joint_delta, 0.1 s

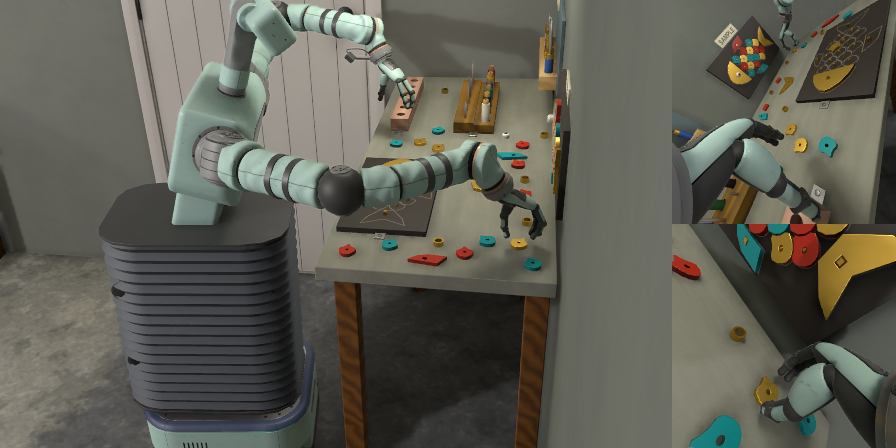R joints 95 62 -71 71 91 -67 53, 732 -270 33, -1 0 -100, 100 4 -1, 39, tips 13 13 105, 17 65 105, 3 65 105. L joints -42 109 65 115 129 -58 5, 480 319 104, 0 0 -100, -76 65 0, 81, tips 13 10 103, 18 -89 104, 3 -90 105. Torso joints 118. Base. Camera 474 -1716 897, -7 86 -50, 100 5 -6

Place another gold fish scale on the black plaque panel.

R493502500506491511502500t500500500i500499500m500500499 B500500500
